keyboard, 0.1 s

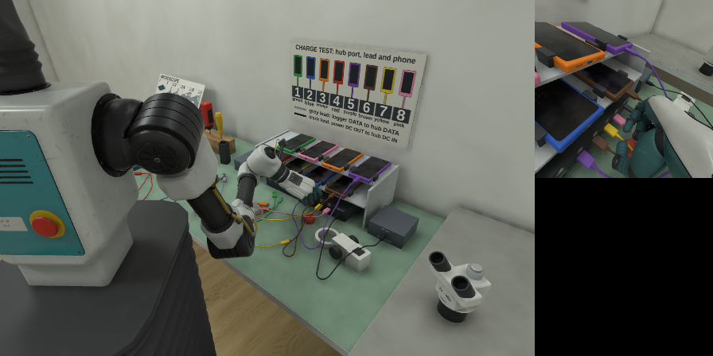R 114 627 874, 25 92 29, 88 -8 -47, 5, tips 18 33 106, 18 62 108, 6 43 73, -10 40 65, -22 39 59. Base. Camera 1442, -2 52 85, 100 4 0

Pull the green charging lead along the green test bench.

> d1 r1
